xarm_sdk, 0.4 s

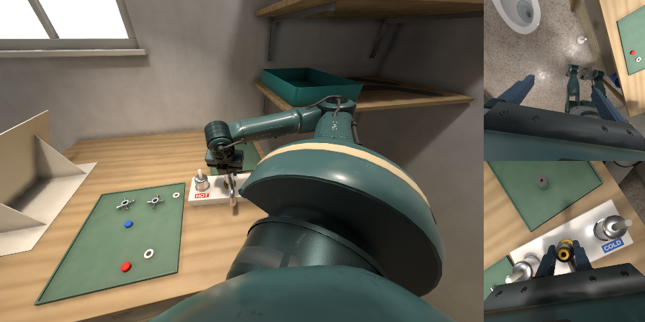R 326 -432 922, 14 -38 -91, -94 -35 0, 32. L 307 281 1163, 0 0 -100, 0 -100 0, 110. Base. Head -61 38. Camera 72 -75 1309, 39 -69 -61, -87 -49 0
right.set_servo_cartesian([325.9, -432.0, 921.8, 179.9, -23.9, -69.3])
right.set_gripper_position(248)
left.set_servo_cartesian([306.9, 280.9, 1162.6, 180.0, 0.0, 0.0])
left.set_gripper_position(850)
base.move(0.0, 0.0, 0.0)
head.move(-60.5, 37.9)

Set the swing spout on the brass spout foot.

right.set_servo_cartesian([325.8, -431.5, 919.9, 179.9, -23.9, -69.3])
right.set_gripper_position(325)
left.set_servo_cartesian([307.0, 281.0, 1162.6, 180.0, 0.0, 0.0])
